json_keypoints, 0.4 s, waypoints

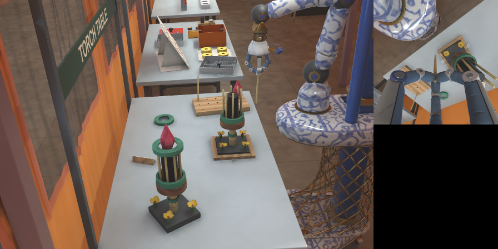R 326 52 322, 1 -3 -100, 91 43 0, 3, tips 0 -12 132, 8 5 132, -6 3 132. Base. Camera 618 1648 985, 1 -87 -49, -100 2 -6
{"arm": {"points": [324.4, 55.4, 442.0, 315.7, 47.5, 322.1, 336.2, 57.1, 322.1], "thumb": [0.0, -11.6, 131.9], "index": [8.4, 4.5, 132.0], "middle": [-5.8, 3.3, 132.2]}, "base": [0.0, 0.0, 0.000]}

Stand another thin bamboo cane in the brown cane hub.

{"arm": {"points": [385.0, 173.3, 474.5, 376.7, 169.0, 354.5, 396.3, 173.0, 354.6], "thumb": [0.0, -7.1, 129.4], "index": [2.6, 1.0, 127.6], "middle": [0.6, -0.4, 127.7]}}
